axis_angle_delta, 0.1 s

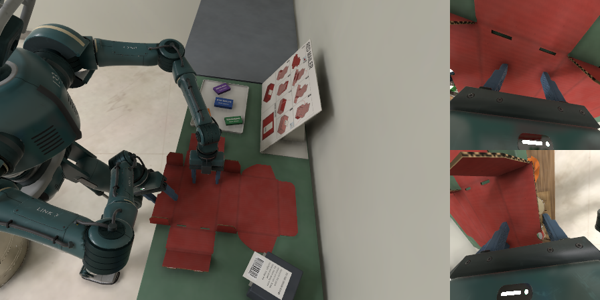R 374 -26 9, 51 -2 -86, -86 -2 -51, 70. L 500 62 16, 1 -18 -98, 100 10 0, 70. Base. Camera 549 -448 867, 1 61 -79, 99 10 8

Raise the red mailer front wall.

right position: 0.2 0.0 0.0; rotation: 0.38 0.74 -0.54 0.3
left position: 0.0 0.0 -1.0; rotation: -0.10 0.99 -0.03 0.9; gripper: 7.0
base: 0.0 0.0 0.0
